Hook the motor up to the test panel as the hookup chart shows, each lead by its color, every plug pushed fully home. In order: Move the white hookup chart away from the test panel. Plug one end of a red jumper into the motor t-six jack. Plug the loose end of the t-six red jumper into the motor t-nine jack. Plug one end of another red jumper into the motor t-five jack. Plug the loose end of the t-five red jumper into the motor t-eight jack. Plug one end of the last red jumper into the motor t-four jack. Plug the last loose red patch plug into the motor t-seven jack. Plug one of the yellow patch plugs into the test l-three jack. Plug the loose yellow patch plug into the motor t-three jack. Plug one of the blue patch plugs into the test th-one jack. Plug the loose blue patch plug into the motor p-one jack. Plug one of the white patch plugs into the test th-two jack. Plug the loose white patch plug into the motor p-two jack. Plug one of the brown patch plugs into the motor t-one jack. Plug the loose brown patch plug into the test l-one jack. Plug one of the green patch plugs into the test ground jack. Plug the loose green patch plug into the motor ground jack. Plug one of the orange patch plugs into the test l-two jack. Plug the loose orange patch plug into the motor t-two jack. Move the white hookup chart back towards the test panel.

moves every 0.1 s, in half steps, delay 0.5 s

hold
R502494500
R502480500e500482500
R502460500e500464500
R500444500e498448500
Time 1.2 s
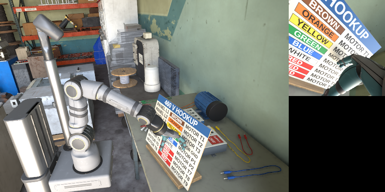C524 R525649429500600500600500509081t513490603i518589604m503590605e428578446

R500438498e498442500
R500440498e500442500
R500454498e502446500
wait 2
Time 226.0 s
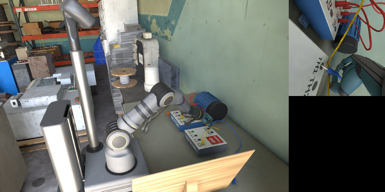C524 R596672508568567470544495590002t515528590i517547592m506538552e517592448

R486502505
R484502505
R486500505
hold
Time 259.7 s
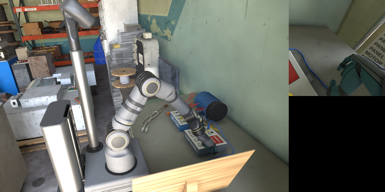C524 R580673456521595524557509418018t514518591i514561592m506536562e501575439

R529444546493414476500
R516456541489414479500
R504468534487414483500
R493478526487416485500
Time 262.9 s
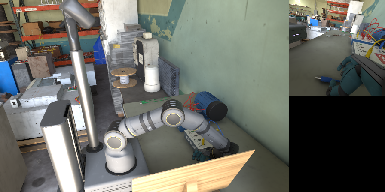C524 R555687445443582495491500600018t514518591i514561592m506536562e525602424

R486534501500466500500
R488532499500480500500
R494526498
hold
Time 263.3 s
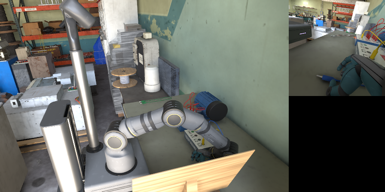C524 R553689445445582486476500597018t514518591i514561592m506536562e526604426

R498508500500498500500
hold
hold
Rt500503500i500498500
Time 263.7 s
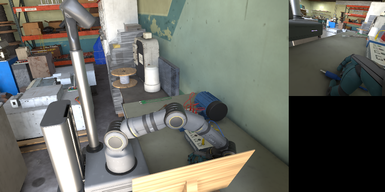C524 R551694445447582478462500592018t514518591i514561592m506536562e528608428

Rt500505500i501496501
hold
Ri500496501
Ri500495500
Rt499502500
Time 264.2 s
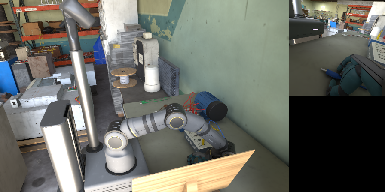C524 R551695445447582478461500592017t514518590i514560591m506536562e528608428

Rt499502500i500495500
Rt499503500i500496500
Rt499504500i500496500
Ri500496500
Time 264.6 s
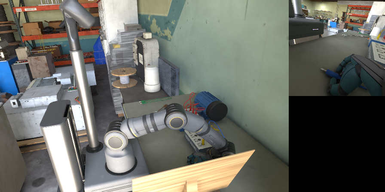C524 R551695445447582478461500592011t515522590i515555591m506536562e528608428

Rt499504500i500496500
Ri500496500
Rt499500500i500499500
Rt500504498i501496498m500500498
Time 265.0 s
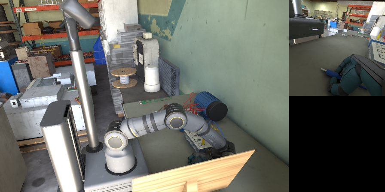C524 R551695445447582478461500592006t515525590i515550591m506536562e528608428

Rt500507496i501493496m500500497
Rt500508496
Rt500509496i501492496m500500497
Rm500500497
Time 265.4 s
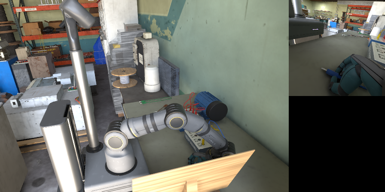C524 R551695445447582478461500592003t515526591i515548592m506536562e528608428

hold
Rm500500497
hold
hold
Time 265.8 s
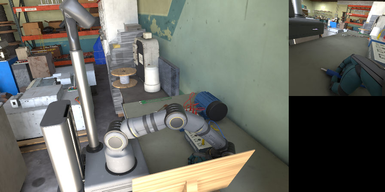C524 R551695445447582478461500592002t515527589i516547591m506536559e528608428

R500492498t502514493i503487492m500501498
R500482500t502521488i504481487
R502458502500504500500t502520489i504482488m500501498
R502434506500508500500t501516492i503485491m500501498
R507406516502520498500t501511494i502489493
R512382527502532496500t501510495i502490494
R516360541504548492500
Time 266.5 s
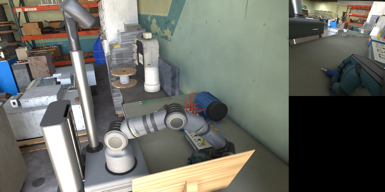C524 R551695445447582478461500592001t515528589i516547591m506537555e528608428

R519346551503558490500t502511494i502489493
R521338559505566486500t502514493i502487492
R522334563505566480500t502516491i503485490
R524338573503566474500t503518490i504484488
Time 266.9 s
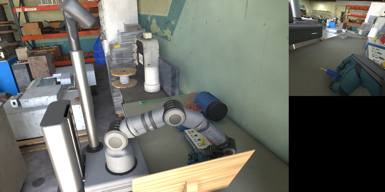C524 R551685446447582481466500594002t514528590i516547591m506538553e524600428

R525348583498564470500t503520488i504482486
R532372602496560466500t503519489i504482487
R537398620492558460500t502515492i503486491m500500499
R544430640490552457500t501511495i502489494
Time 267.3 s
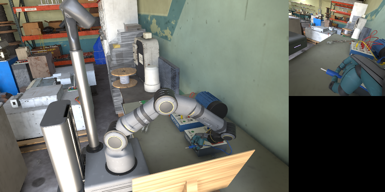C524 R554662455449586497495500600002t515528590i516547591m506538552e512583427

R549458656483550453500t502512494i503488493
R551478665479544451500t502515492i503486491
R554490673475542447500t503517490i503484489m500500501
R554494677471536446500t503519489i504483487
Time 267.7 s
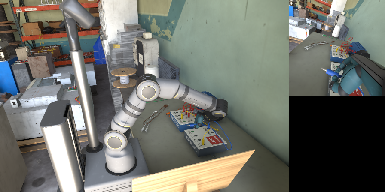C524 R559641468465593511527499596001t515528590i516547591m506538552e496571431

R554498681467532442500t503521487i504481485
R554508679460528438500t503521486i505480484
R552524673456524436500e503576668
R545550658450522433500
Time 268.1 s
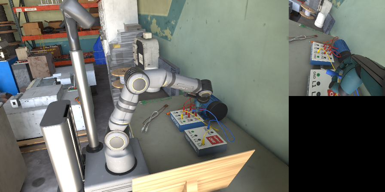C524 R567634490489599507551500586002t515528590i516547591m506538552e491569437

R536576640446518431500
R526600613448514433500
R521614585453510441500
R517616551461506454500
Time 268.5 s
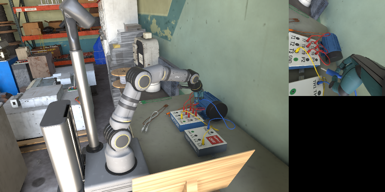C524 R576635515515598488565499576001t515529590i516547591m506538553e494575455

R518610527472502468500
R514596507
R512582497t503519488i504481486
R508562496t502517491i504483490m500500499
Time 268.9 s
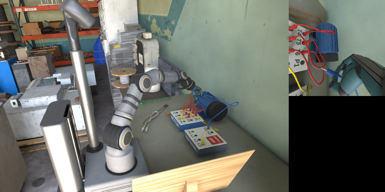C524 R583646534541582461572497570001t515529590i516547591m506538553e492594480

R504544494498500498500t502513494i503487493
R502526496t501511495i502488494
hold
R502506498
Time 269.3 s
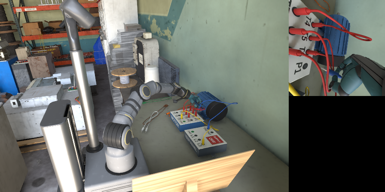C524 R586661539553568449572495569001t515529590i516547591m506538553e492609488

hold
hold
hold
hold
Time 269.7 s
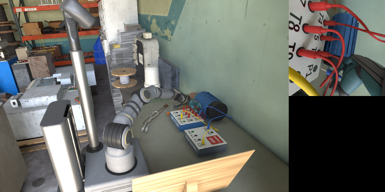C524 R587668539554567449572495569002t514528590i516547592m506538552e492612489

hold
hold
R502504498
R502508498
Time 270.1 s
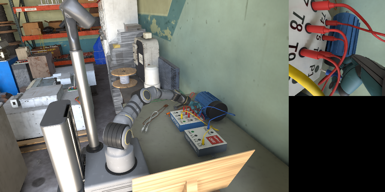C524 R587669539554567449572495569002t514528591i516546592m506538552e492613489

hold
R502506498
hold
hold
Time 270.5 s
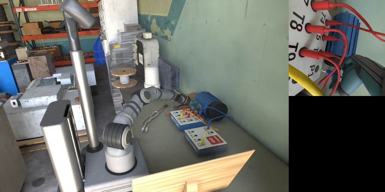C524 R587669539554567449572495569002t514528591i516546592m506538552e492613489

hold
hold
hold
hold
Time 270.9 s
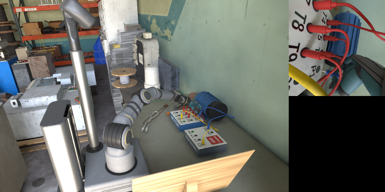C524 R587670539554567449572495569002t514528591i516546592m506538552e492613489

hold
hold
R500500498
R500502498
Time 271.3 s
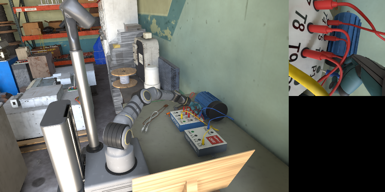C524 R587670539554567449572495569002t514528591i516546592m506538552e493614489

R500504498
R500506498
R502508498
R500508498
R496508500
R492510500
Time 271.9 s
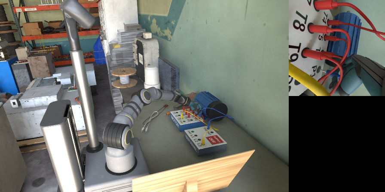C524 R587670538554567449572495569002t514528591i516546592m506538552e492614489

R488508503t503514493i502487492m500500501
R486506503t503516492i502485490
R488504505t503518490i503483488
Rt504520488i505482486
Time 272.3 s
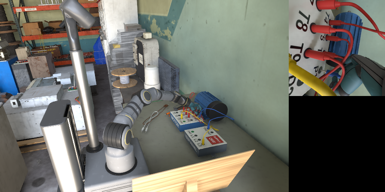C524 R587672538554567449572495569002t514528591i516546592m506538552e492614489

R494504502t504522486i505480484
Rt504524484i505478482
hold
hold
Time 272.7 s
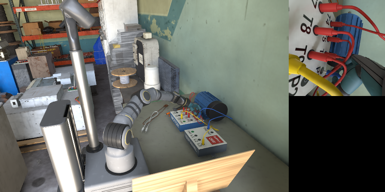C524 R586672539554567449572495569002t514528590i515547592m506538552e492614489

hold
hold
hold
hold
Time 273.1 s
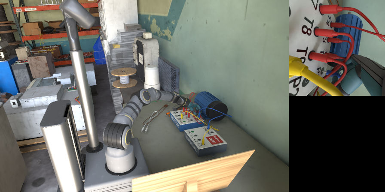C524 R585672539554567449572494569001t513529591i515547592m506538553e491614490

hold
R496506500
R496510500
R496518500
R496524500
R496532500
R496534500
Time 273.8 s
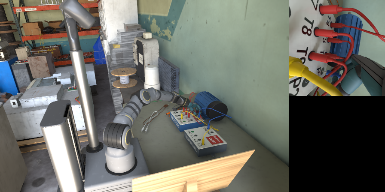C524 R585672539554567449572494569001t513529591i515547592m506538553e491614490

R496534498
R496536498
R496536498
hold
